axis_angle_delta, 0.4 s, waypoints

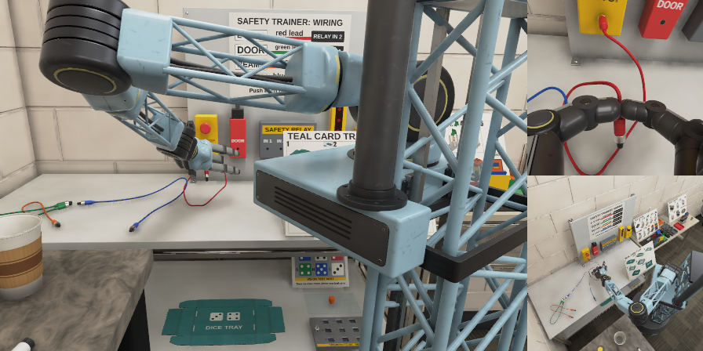R 733 47 126, 64 -60 -48, -64 -76 10, 0, tips 0 -6 158, 30 104 172, 0 14 160, -30 104 171. Camera -358 591 474, 77 -56 -30, -58 -81 1

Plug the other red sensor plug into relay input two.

position: -0.4 -0.3 0.4; rotation: -0.62 -0.75 0.25 12.6; gripper: 0.0; thumb: 0.0 1.1 -0.7; index: 0.0 -0.4 0.2; middle: 0.0 -1.8 -1.0; ring: 0.0 -0.4 0.2
